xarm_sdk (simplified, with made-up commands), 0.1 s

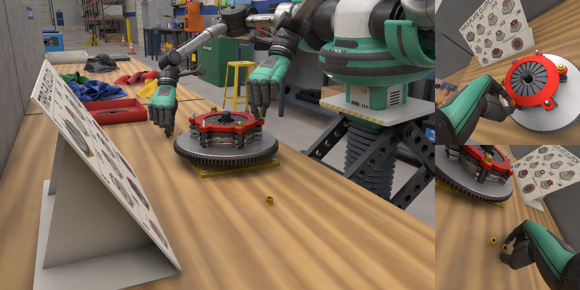R 531 -241 15, -1 0 -100, 50 87 0, 11, tips 15 29 125, 15 66 126, 6 44 74, -10 40 66, -21 39 59. L 376 42 121, -1 -1 -100, -89 -45 1, 1, tips 16 -35 124, 16 -58 125, 7 -45 63, -10 -43 56, -22 -42 51. Base. Camera 796 821 342, -35 -88 -32, -93 37 -1
right.set_servo_cartesian([531.0, -241.2, 15.3, -179.9, -0.5, 150.3])
right.set_gripper_position(100)
right.move_thumb(14.6, 28.6, 124.6)
right.move_index(15.0, 66.0, 125.5)
right.move_middle(6.1, 43.7, 74.0)
right.move_ring(-9.7, 40.1, 65.9)
right.move_little(-21.4, 38.9, 59.2)
left.set_servo_cartesian([376.5, 42.1, 121.4, 179.2, 0.0, -63.4])
left.set_gripper_position(12)
left.move_thumb(16.1, -35.2, 124.2)
left.move_index(15.9, -58.0, 125.0)
left.move_middle(6.9, -45.2, 62.8)
left.move_ring(-10.3, -42.7, 55.6)
left.move_little(-21.9, -41.6, 50.6)
base.move(0.0, 0.0, 0.0)

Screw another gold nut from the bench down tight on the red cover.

right.set_servo_cartesian([531.3, -240.2, 15.0, -179.9, -0.3, 150.3])
right.set_gripper_position(98)
right.move_thumb(14.8, 28.6, 124.6)
right.move_index(15.2, 65.6, 125.0)
right.move_middle(6.0, 43.9, 74.3)
right.move_ring(-9.7, 40.2, 65.5)
right.move_little(-21.3, 38.9, 59.3)
left.set_servo_cartesian([376.3, 45.2, 121.2, 179.4, -0.5, -88.8])
left.set_gripper_position(0)
left.move_thumb(16.5, -49.1, 119.5)
left.move_index(17.9, -45.8, 120.7)
left.move_middle(6.9, -45.3, 62.8)
left.move_ring(-10.6, -42.2, 56.1)
left.move_little(-21.2, -40.8, 51.5)
